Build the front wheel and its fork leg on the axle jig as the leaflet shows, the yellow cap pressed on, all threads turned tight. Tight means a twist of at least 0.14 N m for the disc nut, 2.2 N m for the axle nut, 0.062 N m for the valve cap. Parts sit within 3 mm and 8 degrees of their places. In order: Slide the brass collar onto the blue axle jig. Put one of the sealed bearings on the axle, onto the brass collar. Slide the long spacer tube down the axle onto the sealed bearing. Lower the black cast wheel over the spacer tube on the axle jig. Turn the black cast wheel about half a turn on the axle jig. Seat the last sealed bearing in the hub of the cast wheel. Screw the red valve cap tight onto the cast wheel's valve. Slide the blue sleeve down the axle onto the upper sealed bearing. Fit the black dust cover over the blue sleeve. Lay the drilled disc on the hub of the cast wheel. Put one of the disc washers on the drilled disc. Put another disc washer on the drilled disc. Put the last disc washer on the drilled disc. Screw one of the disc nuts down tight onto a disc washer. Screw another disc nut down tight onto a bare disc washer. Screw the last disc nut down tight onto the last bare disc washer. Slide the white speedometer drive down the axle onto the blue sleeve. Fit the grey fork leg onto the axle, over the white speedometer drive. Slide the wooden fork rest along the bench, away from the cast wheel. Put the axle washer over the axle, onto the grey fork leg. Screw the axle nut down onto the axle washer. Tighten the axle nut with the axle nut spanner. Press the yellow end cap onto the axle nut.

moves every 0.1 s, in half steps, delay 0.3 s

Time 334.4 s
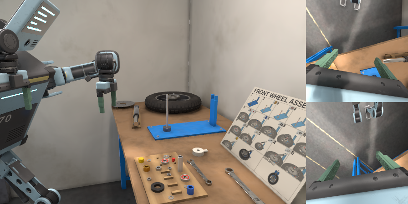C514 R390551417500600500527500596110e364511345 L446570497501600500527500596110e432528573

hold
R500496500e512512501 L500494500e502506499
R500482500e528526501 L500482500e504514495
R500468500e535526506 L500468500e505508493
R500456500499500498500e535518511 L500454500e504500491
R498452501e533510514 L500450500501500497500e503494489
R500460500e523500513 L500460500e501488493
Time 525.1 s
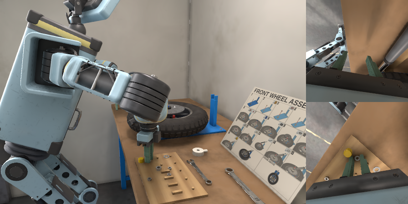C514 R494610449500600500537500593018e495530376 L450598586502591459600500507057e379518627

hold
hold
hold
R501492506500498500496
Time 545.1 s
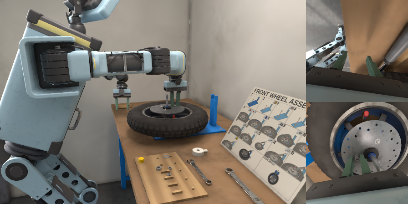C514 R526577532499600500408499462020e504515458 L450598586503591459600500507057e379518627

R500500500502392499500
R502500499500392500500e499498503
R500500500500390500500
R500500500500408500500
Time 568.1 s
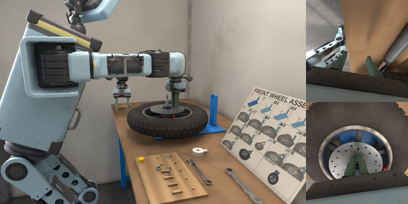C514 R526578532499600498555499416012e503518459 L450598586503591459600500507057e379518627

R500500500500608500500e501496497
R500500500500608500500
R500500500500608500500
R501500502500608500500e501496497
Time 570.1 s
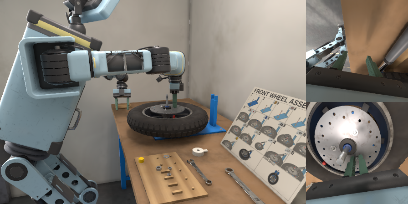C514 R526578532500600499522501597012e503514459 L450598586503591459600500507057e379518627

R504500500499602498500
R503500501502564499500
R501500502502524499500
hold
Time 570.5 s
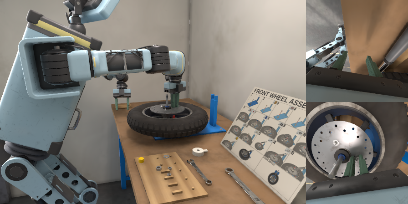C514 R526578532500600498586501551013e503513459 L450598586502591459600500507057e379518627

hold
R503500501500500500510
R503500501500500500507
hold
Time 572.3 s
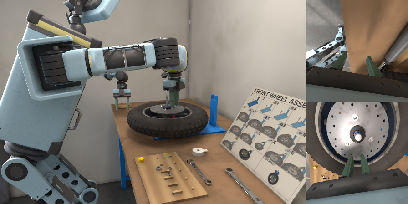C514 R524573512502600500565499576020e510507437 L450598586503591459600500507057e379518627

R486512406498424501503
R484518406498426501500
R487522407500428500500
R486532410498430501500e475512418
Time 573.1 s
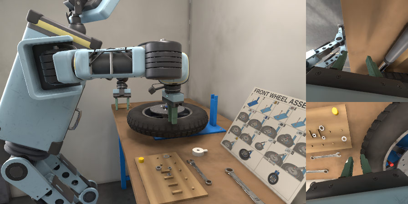C514 R518580470501600501458499591023e506511394 L450598586503591459600500507057e379518627

R487548416497434499500e459518440
R488548418500436500500e456516442
R489544424500442500500e458508447
R492532443499456498500e470504464
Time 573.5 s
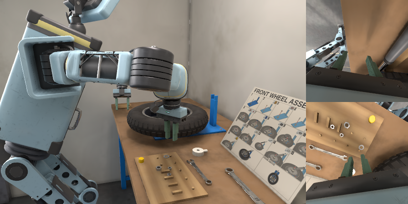C514 R516591451500600501419499559023e498515378 L450598586503591459600500507057e379518627

R495520464500470500500e480506479
R499508485500486500500e490502490
R500504496e497504499
hold
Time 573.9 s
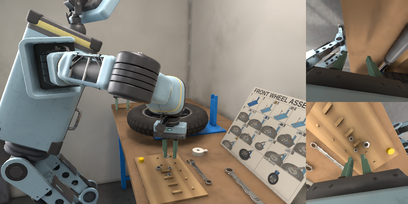C514 R513600435499600501402499520023e489517367 L450598586502591459600500507057e379519627

hold
hold
hold
hold
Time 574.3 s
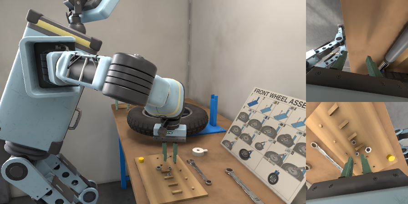C514 R513601433499600501401499514023e488518366 L450598586503591459600500507057e379518627

R500506500
R500514500497500499500
R499524498
R499528498
R499526498500502500500
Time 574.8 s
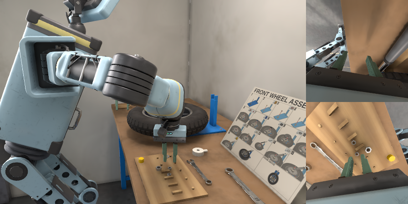C514 R513602433499600500401499514023e488518366 L450598586502591459600500507057e379518627

R500520500
R498514501
R500508500
hold
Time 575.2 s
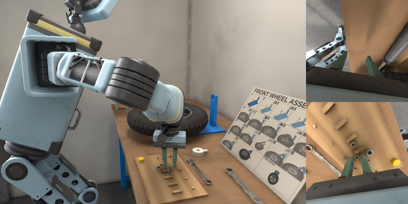C514 R513608433500600499401500515023e489520367 L450598586502591459600500507057e379518627

hold
R500500500500500500476
hold
hold
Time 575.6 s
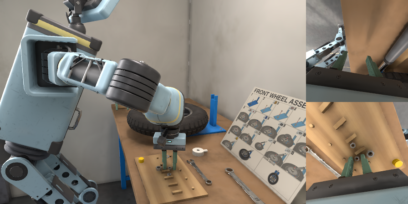C514 R513609433500600500401500515023e489521368 L450598586503591459600500507057e379518627

hold
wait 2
R499488503
R500474509500496500500
R501460527500490500500
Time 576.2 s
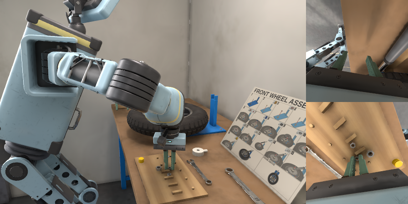C514 R513609433500600500401500515012e489521368 L450598586503591459600500507057e379518627

R499450548500484500500e526478527
R498444569500476500500e538476546
R497446583500468500500e545476560
R496448590500466500500
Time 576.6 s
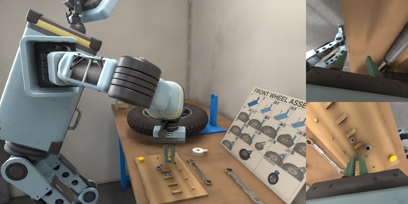C514 R513603437500600500401500510012e490520368 L450598586502591459600500507057e379518627

R496450590500468500500
R499448591500468500500
R498450590501468502500
R497452592500466500500e531474583
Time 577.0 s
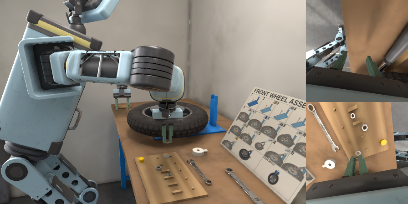C514 R512591456500600499401500486012e499514381 L450598586502591459600500507057e379518627

R497458592500466500500e526476588
R498466594502466499500e521484586
R499476596502466499500e516488589
R497482597500466500500
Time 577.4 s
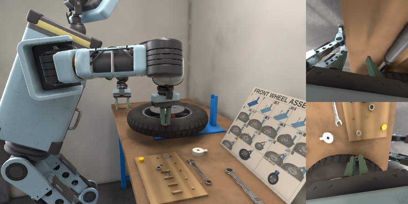C514 R511580476500600498408499462012e507509398 L450598586502591459600500507057e379518627

R498484598500464500500
R497486597502464499500
R497484597502464499500e494498591
R497488597502464499500e488500597
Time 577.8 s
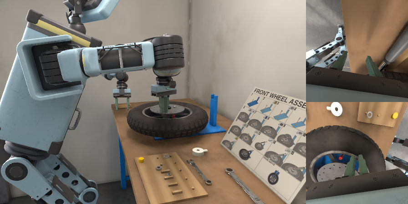C514 R510575497500600498421499439012e511506419 L450598586502591459600500507057e379518627

R498488598502466499500e482502594
R498490594502466499500e476504592
R498492585500468500500
R498494564502476499500
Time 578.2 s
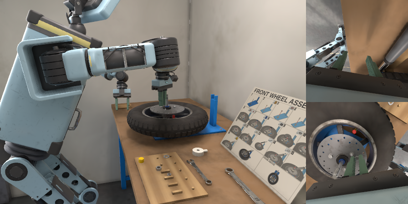C514 R509572519500600499441499419012e509507440 L450598586502591459600500507057e379518627

R498498539502486499500
R500500518
R500500504500498500500
hold
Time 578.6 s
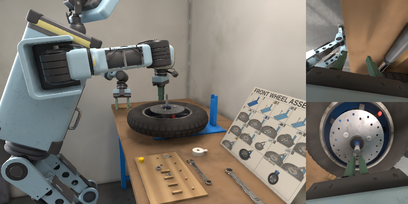C514 R509570535500600499459499409012e504508458 L450598586502591459600500507057e379518627

hold
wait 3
R502504499
R502510499
R502516499
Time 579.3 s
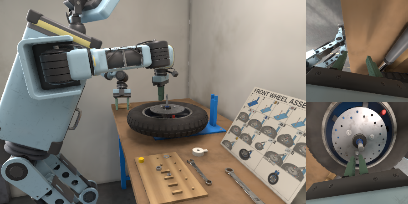C514 R508570537500600499461499408012e503509460 L450598586503591459600500507057e379518627

R500522500
R500522500
R500518500
R501514502
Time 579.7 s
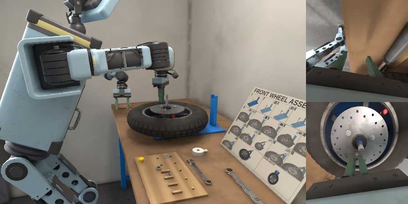C514 R509572537500600499461499408012e503510460 L450598586503591459600500507057e379518627

R500512500
R500508500
R500506500
hold
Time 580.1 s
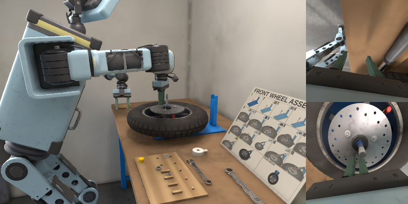C514 R509576537500600499461499408012e503512460 L450598586503591459600500507057e379518627

hold
R500502500500544500500e500492500
R500502500499588498500
R500502500499604498500
R501502502500604500500e498494501
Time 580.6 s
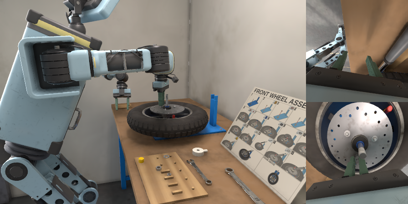C514 R509577537500600499461499408012e503513460 L450598586503591459600500507057e379518627

R501502502500604500500
R501502502500604500500
R501502502500604500500e498492501
R503502501500604500500
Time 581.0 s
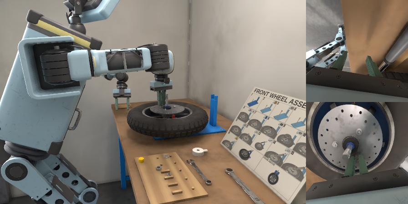C514 R509577537501600499410500457012e502511461 L450598586503591459600500507057e379518627

R503502501500604500500
R503502501500604500500e498490501
R503500501500604500500
R503500501499604498500
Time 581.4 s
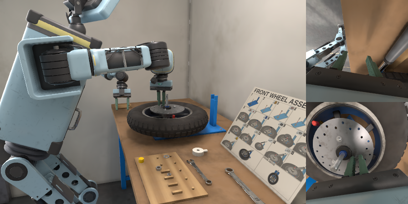C514 R509577537500600498406501534012e502510461 L450598586503591459600500507057e379518627

R503500501499604498500e498492501
R503500501499604498500
R503500501499604498500e496486502
R503500501500604500500
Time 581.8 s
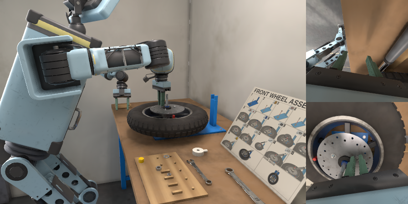C514 R509577537500600498459502591012e502509462 L450598586503591459600500507057e379518627

R503500501500604500500
R504500498499598498500e497486499
R504500498499560498500
R502500499499520498500
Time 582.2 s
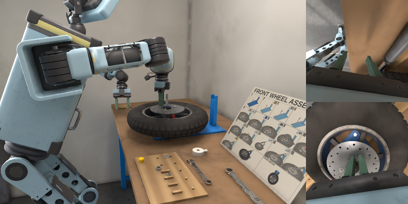C514 R509577537499600498536502593012e501507462 L450598586503591459600500507057e379518627

hold
R502500499500500500500
R504500498500500500510
R504500498500500500508
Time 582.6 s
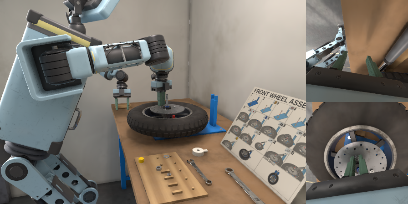C514 R509577537500600499574501567012e501505462 L450598586503591459600500507057e379518627

hold
R498500501
R498500501500496500500
R498498501500484500500
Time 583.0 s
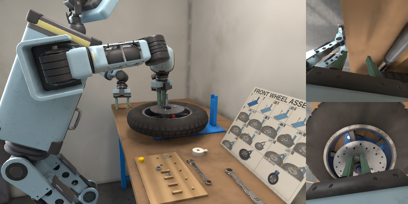C514 R509577536500600499574501567020e501505462 L450598586502591459600500507057e379518627

R500496500500466500500
R500498500500436500500
R500500500500408500500
R500502500500396500500e501506497
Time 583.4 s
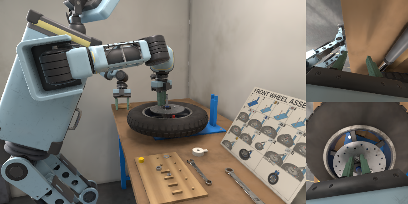C514 R509577536500600499568501573020e501505462 L450598586502591459600500507057e379518627

R500502500500392500500
R500500500500392500500
R500500500500394500500e502508499
R500500500500394500500
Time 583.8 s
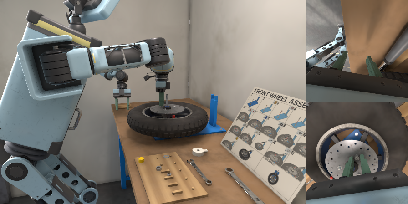C514 R509577536500600498506502600020e502507462 L450598586502591459600500507057e379518627

R500500500500392500500
R500500500500392500500e501504497
R500500500500394500500
R500500500500394500500
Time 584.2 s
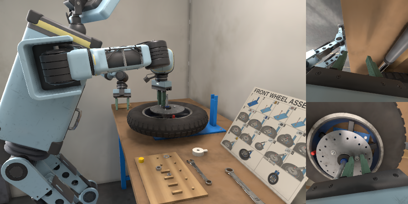C514 R509577537501600498431501572020e502509461 L450598586502591459600500507057e379518627

R500502500500392500500e502506499
R500502500500392500500
R500500500500398500500
R500500500500424500500e500502500
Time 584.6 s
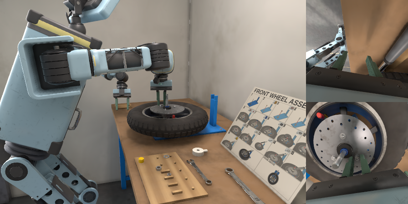C514 R509577537501600499400501499020e502511461 L450598586502591459600500507057e379518627

R500502500500452500500
R500502500500476500500
hold
hold
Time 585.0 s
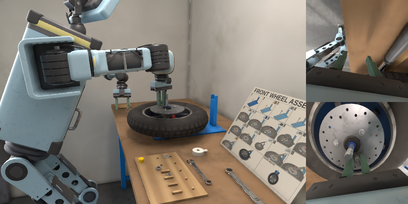C514 R509577536501600499422500438020e503512460 L450598586503591459600500507057e379518627

R501500502500500500480
hold
hold
hold
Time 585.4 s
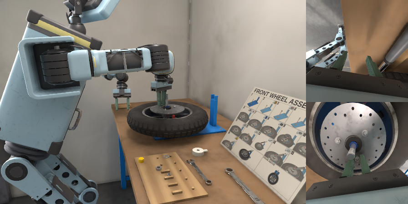C514 R509577537501600499426500433019e503512460 L450598586502591459600500507057e379518627

R501500502500508500500
R501500502500544500500
R501500502500584500500e498492501
R501500502500600500500
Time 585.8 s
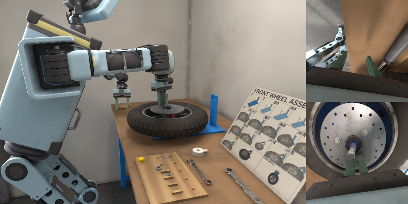C514 R509577536500600499426499433012e503512461 L450598586503591459600500507057e379518627

R501500502500604500500
R501500502499604498500e498494501
R503500501499604498500
R503500501500606500500e498490501
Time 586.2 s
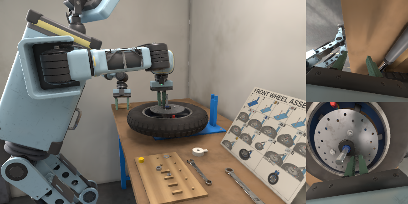C514 R509577536500600499401500487012e502511461 L450598586503591459600500507057e379518627

R503500501502606499500
R503500501499604498500
R503500501500604500500e499490503
R503500501502606499500
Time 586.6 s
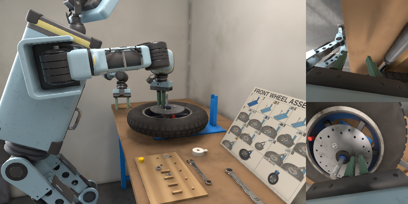C514 R509577536500600498421501561012e502510461 L450598586503591459600500507057e379518627

R504500500499604498500
R504500500499604498500e497488506
R504500500499604498500
R504500500499604498500
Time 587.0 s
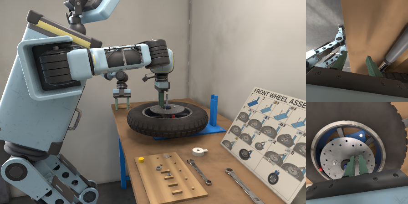C514 R508578537500600499488501599012e502509461 L450598586503591459600500507057e379519627

R504500498499596498500e498490501
R504500498499560498500
R504500498500522500500
hold
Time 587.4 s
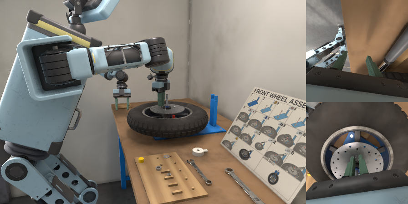C514 R509578537499600499561501579012e501507462 L450598586503591459600500507057e379518627

hold
R504500498499500498510
R504500498499500498508
hold
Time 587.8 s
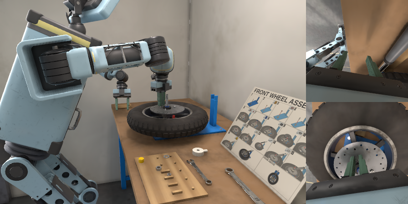C514 R509578537499600499574501567012e501506462 L450598586503591459600500507057e379518627

hold
R498498501500490500500
R498494501500476500500
R500496500500450500500
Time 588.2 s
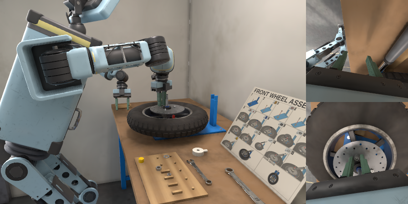C514 R509578536500600499574501567020e501506462 L450598586502591459600500507057e379518627

R502498499500420500500e502506499
R502500499500400500500
R500500500500394500500e502508499
R499502498500392500500
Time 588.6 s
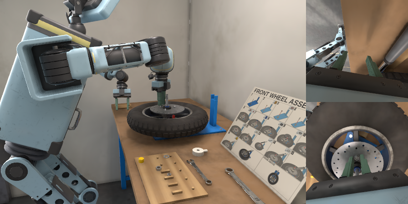C514 R509577537500600499552501585020e502506462 L450598586502591459600500507057e379518627

R500500500500392500500e501504497
R500500500498394501500
R500500500500394500500
R500500500500394500500e501506497
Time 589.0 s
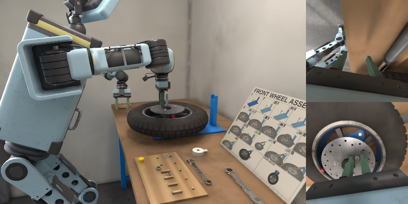C514 R509577536500600499474501597020e502508461 L450598586502591459600500507057e379518627

R502500499500394500500
R500500500500392500500
R500502500500392500500e502504499
R500500500500394500500
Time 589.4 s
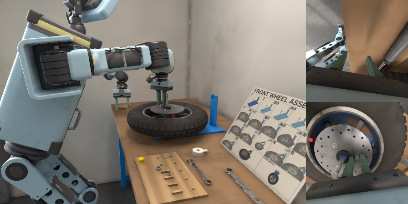C514 R509577537501600499412501548020e502510461 L450598586503591459600500507057e379518627

R498498501500394500500
R500500500500408500500e500504500
R500506500500436500500
R500506500500466500500
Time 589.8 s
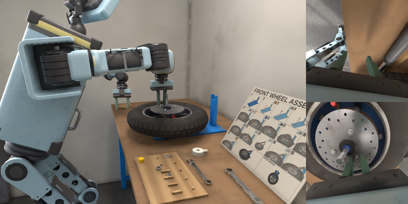C514 R509577537501600499405500469020e503511461 L450598586502591459600500507057e379519627

R500504500500488500500
hold
hold
R500500500500500500480
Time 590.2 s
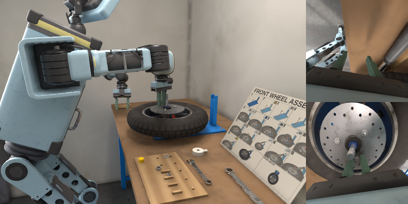C514 R509578537500600499426500433020e503512461 L450598586502591459600500507057e379518627

hold
hold
hold
R501500502500524500500
R501500502500566500500e498494501
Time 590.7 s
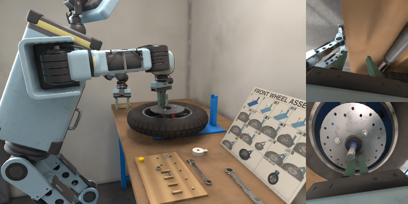C514 R509578536500600499426500433012e503513460 L450598586502591459600500507057e379518627

R501500502500594500500
R501500502500602500500
R501500502499604498500e498494501
R501500502499604498500
